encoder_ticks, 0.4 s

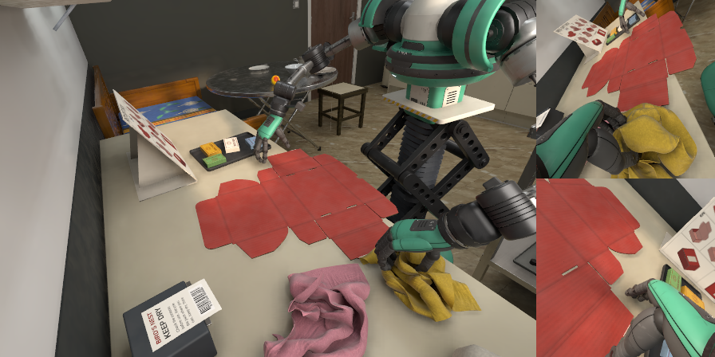R joints 56 46 -71 102 46 -64 40, 492 -136 828, -17 -6 -98, 94 30 -18, 96, tips 15 -12 123, 21 102 125, 4 106 125, -13 107 122, -28 104 102. L joints -5 49 20 90 84 -82 -69, 393 448 840, 0 -1 -100, -57 82 -1, 34, tips 15 -22 125, 21 -71 126, 4 -71 126, -12 -71 122, -27 -73 110. Torso joints 289. Base. Camera 717 743 1298, -18 -82 -54, -96 26 -8
2684,2576,1239,3213,2567,1318,2498,96,15,-12,123,21,102,125,4,106,125,-13,107,122,-28,104,102,1996,2600,2274,3070,3000,1118,1262,34,15,-22,125,21,-71,126,4,-71,126,-12,-71,122,-27,-73,110,289,0,0,2048

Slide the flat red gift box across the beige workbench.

2684,2576,1239,3213,2568,1318,2498,96,15,-13,122,21,105,124,3,107,125,-12,106,122,-28,105,102,1991,2624,2304,3159,2981,1107,1417,59,15,-8,125,21,-86,126,4,-85,125,-12,-86,122,-28,-88,110,289,0,0,2048
